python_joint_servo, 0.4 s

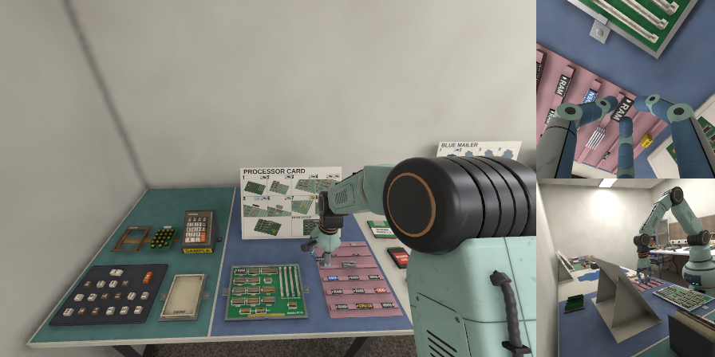R joints -1 27 101 0 43 1, 479 7 65, -1 0 -100, 100 0 -1, 23, tips 0 -19 147, 17 10 146, -16 10 146. Torso joints 246. Base. Camera 62 207 690, 83 -3 -56, -4 -100 0
arm.servo_j([-0.012, 0.474, 1.769, 0.002, 0.746, 0.011])
arm.gripper.move(0.023)
arm.move_thumb(0.000, -0.019, 0.147)
arm.move_index(0.017, 0.010, 0.146)
arm.move_middle(-0.016, 0.010, 0.146)
torso.move(0.246)
base.move(0.000, 0.000, 0.000)

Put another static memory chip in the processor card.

arm.servo_j([-0.206, 0.494, 1.735, -0.041, 0.764, 0.224])
arm.gripper.move(0.020)
arm.move_thumb(0.000, -0.017, 0.146)
arm.move_index(0.016, 0.009, 0.146)
arm.move_middle(-0.016, 0.009, 0.146)
